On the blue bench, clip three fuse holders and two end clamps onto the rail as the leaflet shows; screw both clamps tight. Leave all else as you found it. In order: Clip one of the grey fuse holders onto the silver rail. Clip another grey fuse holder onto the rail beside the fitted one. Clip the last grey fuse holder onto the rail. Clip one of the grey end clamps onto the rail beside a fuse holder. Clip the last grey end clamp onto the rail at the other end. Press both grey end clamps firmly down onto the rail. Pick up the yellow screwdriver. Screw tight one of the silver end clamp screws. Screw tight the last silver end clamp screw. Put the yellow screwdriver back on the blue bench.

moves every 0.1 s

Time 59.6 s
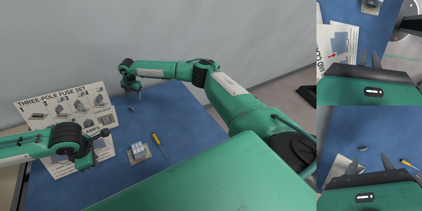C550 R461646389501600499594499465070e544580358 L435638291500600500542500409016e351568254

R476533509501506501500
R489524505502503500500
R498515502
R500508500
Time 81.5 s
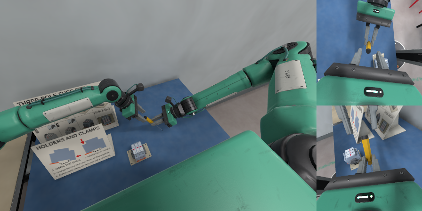C550 R490644341415551488486500599016e608557346 L482627340549587508516500401044e376578285

R500499498500499501500 L500499498
hold
hold
R499499499
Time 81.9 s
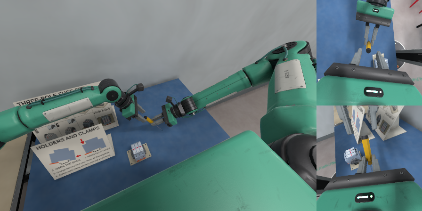C550 R490644341414550487485500599016e607557347 L482627340549587508516500401044e376578285

hold
hold
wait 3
R498499498 L498499498
hold
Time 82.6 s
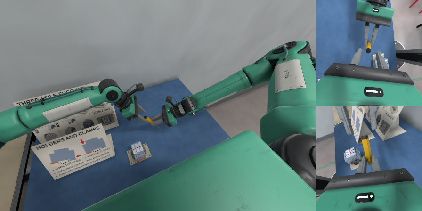C550 R489644341414550487485500599016e607557347 L482627340549587508516500401044e376578285

hold
hold
L502503500
L504509501
